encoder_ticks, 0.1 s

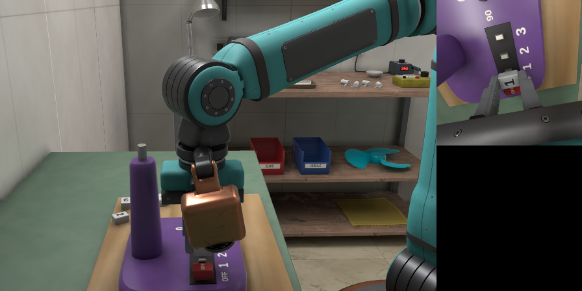R joints -4 -3 108 0 74 -64, 620 39 86, 0 0 -100, -93 37 0, 28. Camera 846 565 425, -41 -86 -32, -90 43 0
2001,2018,3280,2046,2891,1318,28

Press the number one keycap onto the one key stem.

2002,2020,3288,2046,2881,1317,0
